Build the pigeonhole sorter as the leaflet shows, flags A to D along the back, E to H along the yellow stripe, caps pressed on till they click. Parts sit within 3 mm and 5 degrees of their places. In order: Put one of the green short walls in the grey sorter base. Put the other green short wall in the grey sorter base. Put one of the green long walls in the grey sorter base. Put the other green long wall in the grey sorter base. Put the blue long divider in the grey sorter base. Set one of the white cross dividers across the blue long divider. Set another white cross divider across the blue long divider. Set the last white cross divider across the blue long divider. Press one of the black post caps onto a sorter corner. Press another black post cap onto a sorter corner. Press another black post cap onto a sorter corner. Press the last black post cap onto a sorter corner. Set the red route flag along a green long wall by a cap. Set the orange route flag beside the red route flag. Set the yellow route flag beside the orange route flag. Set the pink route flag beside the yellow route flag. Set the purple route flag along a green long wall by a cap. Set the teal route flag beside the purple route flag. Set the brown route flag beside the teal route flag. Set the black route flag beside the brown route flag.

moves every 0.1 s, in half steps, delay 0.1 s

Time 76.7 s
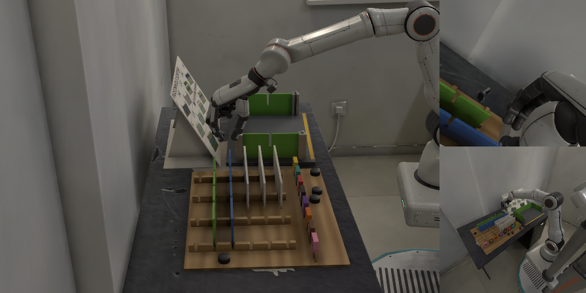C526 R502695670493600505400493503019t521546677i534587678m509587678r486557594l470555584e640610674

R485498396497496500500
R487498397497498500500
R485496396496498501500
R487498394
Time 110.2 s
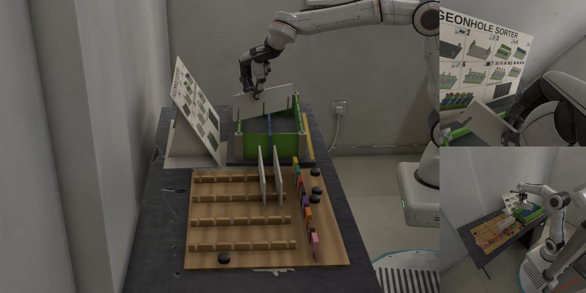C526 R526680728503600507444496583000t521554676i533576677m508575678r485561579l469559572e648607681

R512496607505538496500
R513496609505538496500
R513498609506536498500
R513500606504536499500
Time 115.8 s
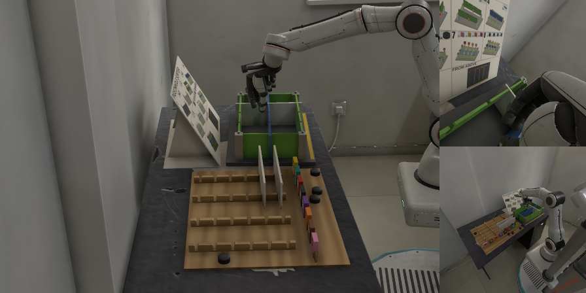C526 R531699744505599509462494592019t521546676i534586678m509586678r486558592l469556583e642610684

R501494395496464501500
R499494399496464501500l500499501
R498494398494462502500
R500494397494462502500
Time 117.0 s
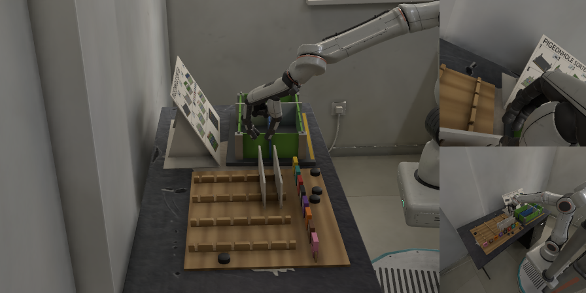C526 R529696676496600506406494534019t521546676i534586678m509587678r486557594l469555585e663604675

R498496401496464501500
R499502408496466501500
R498510422496470501500
R499518448494480500500
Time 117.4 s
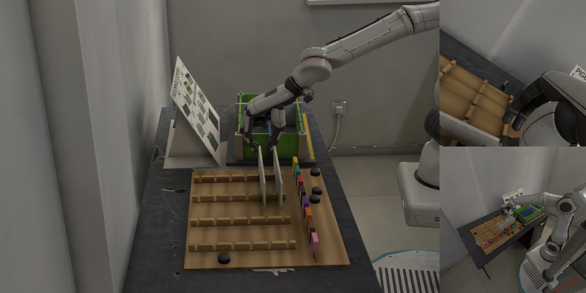C526 R529696654494600503401494508019t521546676i534586678m509587678r486557594l469555585e663604674

R499520472494490500500
R499514490496496501500
hold
hold
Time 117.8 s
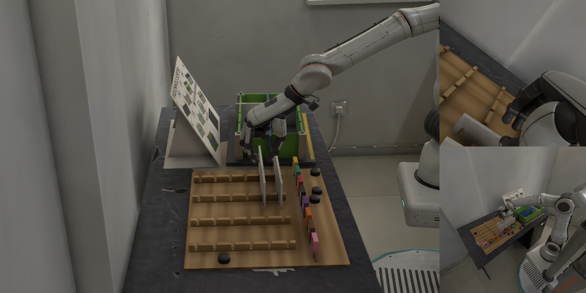C526 R529700646494600501400494498019t521546676i534586678m509587678r486557594l469555585e661604673

hold
hold
hold
R501498504
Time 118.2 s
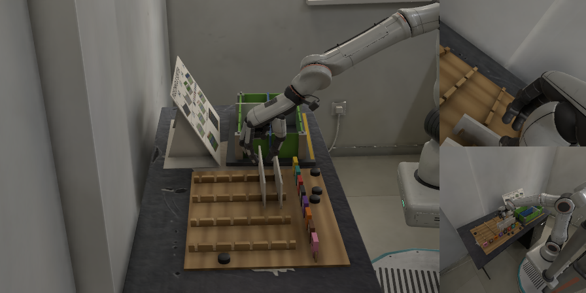C526 R529700646494600500400494498019t521546676i534586678m509587678r486557594l469555585e661604673

hold
hold
R501500502
hold
hold
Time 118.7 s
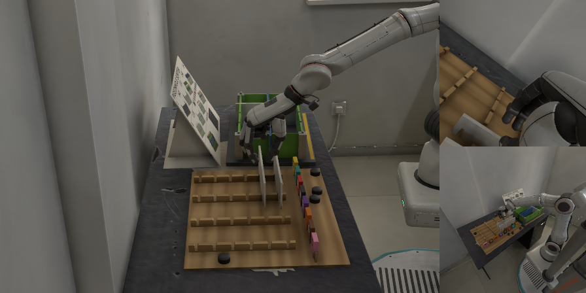C526 R529700647493600500400493498019t521546676i534586678m509587678r486557594l469555585e661604673

R503512500
R504528502
R504542502
R503544500t500502500i500498500m500497499
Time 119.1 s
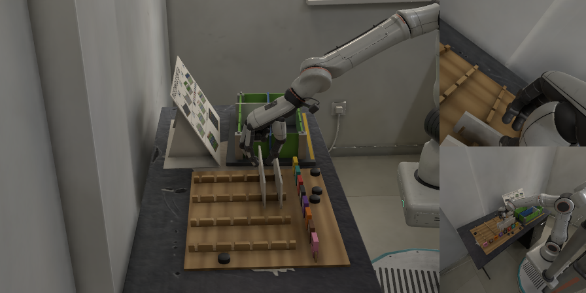C526 R529703647494600500400494498019t521546676i534586678m509587678r486557594l469555585e660604673

R503538500t500504500i500496500m500494499
R501526502500500500500i500496500m500495500
R501510502t500504500i500495500m500496500
R501502502t500503500i500495500m500496500
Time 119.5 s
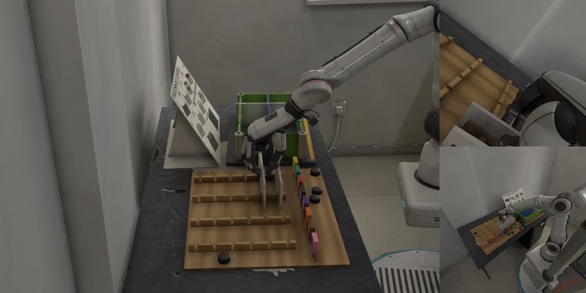C526 R529712647494600500400494498011t521549676i534582678m509581678r486557594l469555585e657605672

Rt500503500i500495500m500495500
R501496502t500504500i499495500m500496500
R501486502t500501500i499495500m500499500
R501474502t501509497i499496498m500497498r500500498l501501498
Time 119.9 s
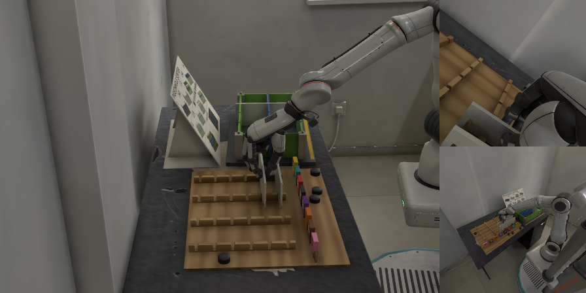C526 R529712647494600500400494498004t521552677i534577678m509577678r486557594l469555585e657605672

R501462502t502519493i498493496m500492495r500500496l501501496
R501452502t503527490i497490495m499489494r500500496
R501440502r500500496l501501496
R503430500i498488496m499488495r500500496l501501496
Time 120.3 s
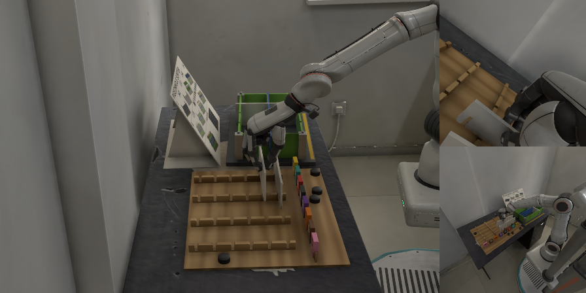C526 R529705647493600500400493498001t521554676i533576677m509576677r486557590l470556581e660604673

R503426500i498488495m499488494r500501496
R501436502r500501496l500501497
R501452502
R501468502r500501496l500501497
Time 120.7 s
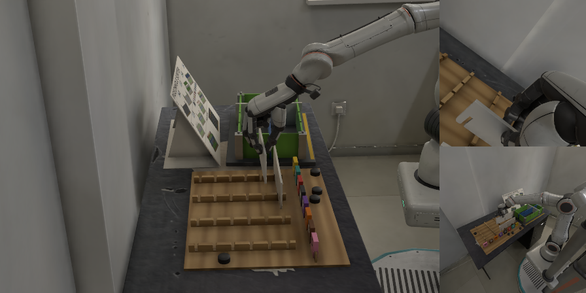C526 R529690646493600500400493498000t521554676i534576677m508576677r486558585l470557577e664604674

R501482502
Rr500501497l500501497
Rr499502498
hold
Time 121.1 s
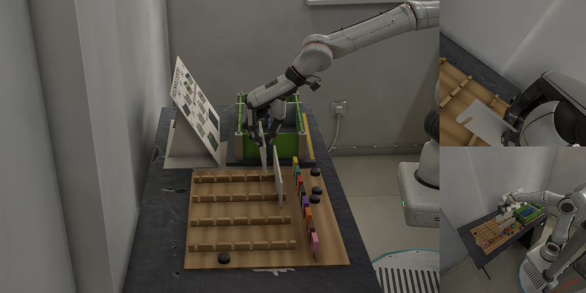C526 R529686647494600500400494498000t521555676i534576677m508576677r486558581l469559574e665604674

R500498503
R502488514500506500500r500502499
R504478531502514499500
R502476554502522499500
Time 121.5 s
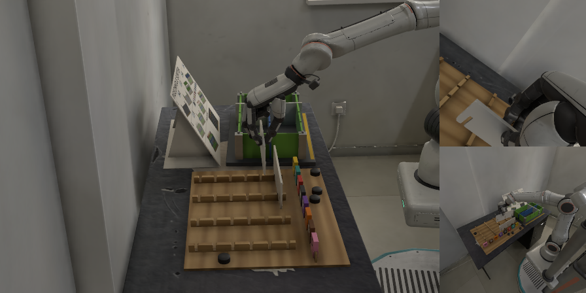C526 R529684650494600501400494503000t521555676i534576677m508576677r486561580l469559572e666604674

R501484571502530499500
R503490582503536497500
R503494588504538499500
R502494587504538499500
